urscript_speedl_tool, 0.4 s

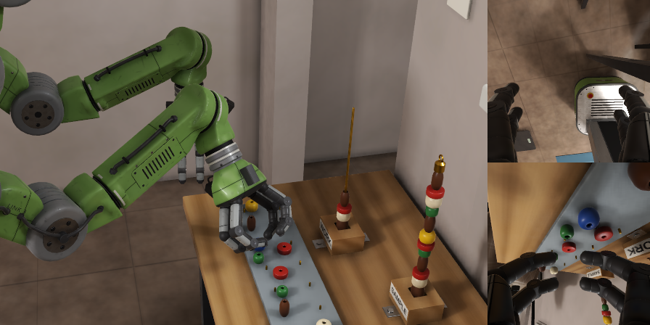R 43 782 958, 46 76 -47, 71 0 70, 27, tips 18 -22 130, 18 21 131, -18 21 130, -18 -21 131. L -108 839 1318, 0 100 0, 3 0 -100, 126, tips 18 74 147, 18 -74 147, -18 -74 147, -18 74 147. Base. Camera 843, 0 54 84, 100 0 0

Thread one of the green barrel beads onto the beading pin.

speedl(in_tool([0.041, -0.002, 0.052, 0.00, 0.00, 0.00]), a=5) # right
rq_move(201) # right
set_thumb([0.000, 0.000, 0.000]) # right
set_index([0.000, 0.000, 0.000]) # right
set_middle([0.000, 0.000, 0.000]) # right
set_ring([0.000, 0.000, 0.000]) # right
speedl(in_tool([0.000, 0.000, 0.000, 0.00, 0.00, 0.00]), a=5) # left
rq_move(0) # left
set_thumb([0.000, 0.000, 0.000]) # left
set_index([0.000, 0.000, 0.000]) # left
set_middle([0.000, 0.000, 0.000]) # left
set_ring([0.000, 0.000, 0.000]) # left
set_base([0.000, 0.000, 0.000])
